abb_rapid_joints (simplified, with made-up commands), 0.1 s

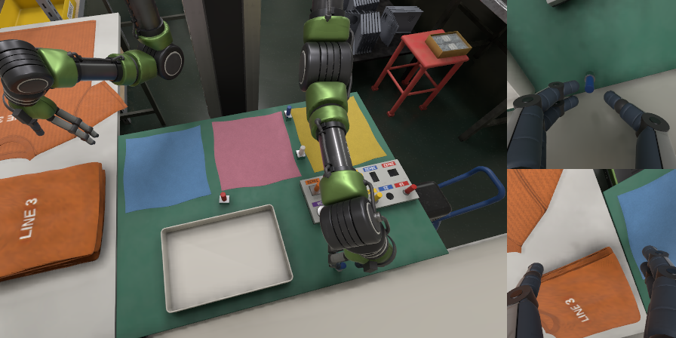R joints 47 -7 134 -36 -103 -133, 258 -498 148, 0 0 -100, 34 94 0, 126, tips 0 -75 146, 12 74 147, -12 74 147. L joints -13 42 53 -39 -84 -97, 732 136 85, 8 -3 -100, 38 93 1, 33, tips 0 25 145, 12 -24 146, -12 -25 146. Torso joints 630. Base. Camera 758 -100 707, -45 11 -89, 23 97 0
T_ROB_R: MoveAbsJ [46.6,-6.7,134.0,-36.1,-103.4,-132.6], v10, fine, tool0;
T_ROB_R: g_MoveTo 126.1;
T_ROB_R: Set_thumb [0.0,-74.9,145.6];
T_ROB_R: Set_index [11.5,73.6,146.7];
T_ROB_R: Set_middle [-11.5,73.6,146.7];
T_ROB_L: MoveAbsJ [-13.3,41.5,53.4,-39.2,-84.2,-96.7], v10, fine, tool0;
T_ROB_L: g_MoveTo 32.6;
T_ROB_L: Set_thumb [0.0,25.4,145.4];
T_ROB_L: Set_index [11.5,-24.2,146.1];
T_ROB_L: Set_middle [-11.5,-24.6,146.4];
Set_torso [630.5];
Set_base [0.0,0.0,0.0];

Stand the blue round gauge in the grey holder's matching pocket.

T_ROB_L: MoveAbsJ [-13.5,42.8,46.4,-39.7,-79.6,-92.6], v300, fine, tool0;
T_ROB_L: Set_thumb [0.0,24.7,145.3];
T_ROB_L: Set_index [11.5,-24.1,146.2];
T_ROB_L: Set_middle [-11.5,-24.5,146.4];
Set_base [0.1,-0.1,0.0];
